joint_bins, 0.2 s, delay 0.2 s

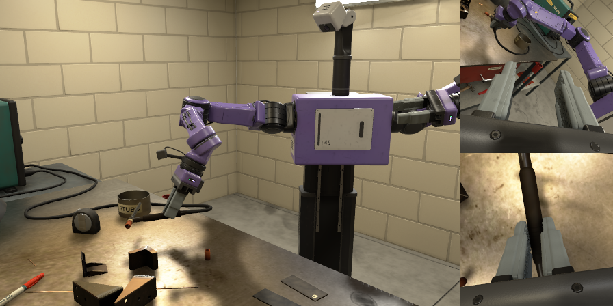R joints 119 72 54 92 41 95 62, 544 -542 79, 20 -44 -87, -93 -37 -3, 16. L joints 141 43 39 98 53 -73 128, 491 61 338, -12 -98 -13, -88 4 48, 45. Torso joints 750. Camera 1591 -329 479, -97 -5 -22, -5 100 -1

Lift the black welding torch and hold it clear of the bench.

132 146 134 142 145 113 117 0 112 126 137 139 144 149 105 123 128
